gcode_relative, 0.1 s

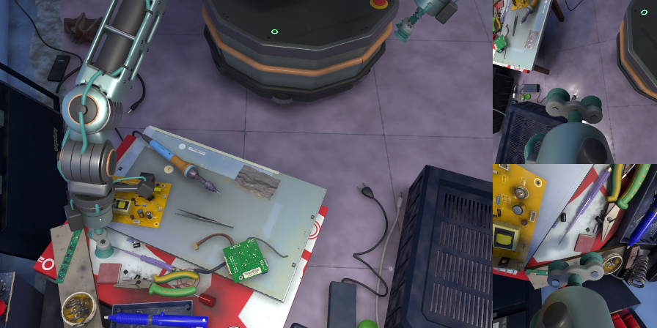R 596 -683 61, 26 -22 -94, 96 15 23, 40. L 455 -13 215, -3 -52 -85, -68 64 -36, 40. Camera 996 -554 825, -51 20 -84, 37 93 0

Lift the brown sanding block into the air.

T1 G91 G1 X0.8 Y-0.5 Z-2.1 A0.5 B0.6 C0.0 S40.0
